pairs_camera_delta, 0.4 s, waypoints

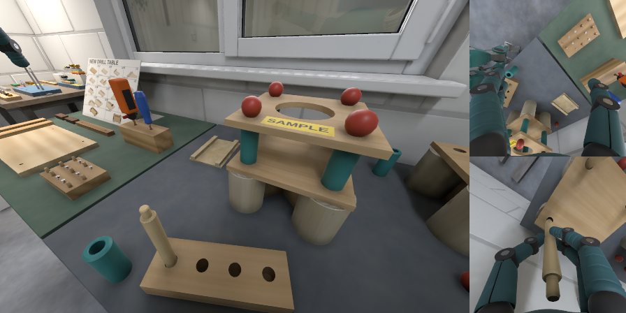R 642 -66 225, 0 83 56, -99 8 -12, 5, tips 0 -11 144, 12 11 146, -12 11 146. L -331 -123 198, 0 82 57, -34 -53 77, 126, tips 0 75 146, 12 -74 147, -12 -74 147. Base. Head 0 34. Camera 304, 0 -82 -57

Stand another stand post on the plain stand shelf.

R: position x=-1 y=+17 z=+12 rotation rx=+0.3 ry=+0.2 rz=-0.2 grip=-5 thumb thumb_x=+0 thumb_y=+14 thumb_z=-6 index index_x=+0 index_y=-11 index_z=-5 middle middle_x=+0 middle_y=-12 middle_z=-5 | L: position x=+0 y=+0 z=+0 thumb thumb_x=+0 thumb_y=+0 thumb_z=+0 index index_x=+0 index_y=+1 index_z=+0 middle middle_x=+0 middle_y=+0 middle_z=+0 | base forward=+0 left=+0 turn_left=+0.0
